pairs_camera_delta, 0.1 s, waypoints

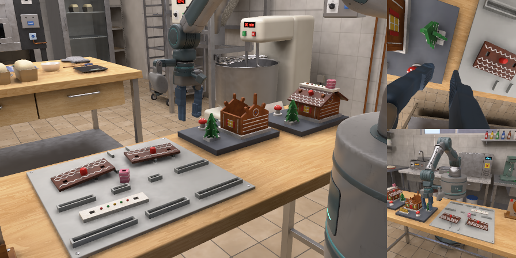R -32 -40 1116, -2 96 30, -85 14 -51, 38. Base. Camera 1236, -3 -95 -33

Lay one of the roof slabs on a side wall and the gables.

position x=-68 y=+44 z=-84 rotation rx=-3.4 ry=+2.4 rz=+5.7 grip=-10 | base forward=+1 left=+0 turn_left=+0.0
